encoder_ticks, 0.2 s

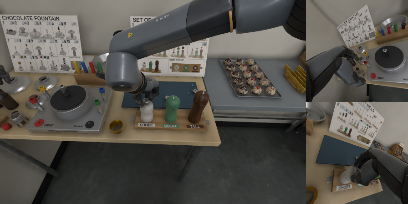R joints 119 33 -105 98 -94 79 -61, 492 30 992, -1 0 -100, 84 -54 -1, 31, tips 17 23 124, 26 71 124, 6 71 125, -13 40 67. L joints 86 130 -80 119 -91 63 -140, 439 445 1107, 0 1 -100, -88 -47 -1, 60, tips 16 -8 124, 27 -85 125, 6 -85 125, -13 -40 66. Torso joints 641. Base. Head 0 49. Camera 128 1 1394, 66 0 -75, 0 -100 0
3397,2421,858,3159,976,2952,1354,31,17,23,124,26,71,124,6,71,125,-13,40,67,3024,3532,1143,3399,1008,2767,455,60,16,-8,124,27,-85,125,6,-85,125,-13,-40,66,641,0,0,2048,2048,2602

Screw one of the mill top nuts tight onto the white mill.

3390,2525,858,3265,878,2789,1138,31,17,23,124,26,70,125,6,71,125,-13,40,66,3024,3532,1144,3399,1007,2768,456,60,16,-8,124,27,-85,125,6,-85,125,-13,-40,67,641,0,0,2048,2048,2602
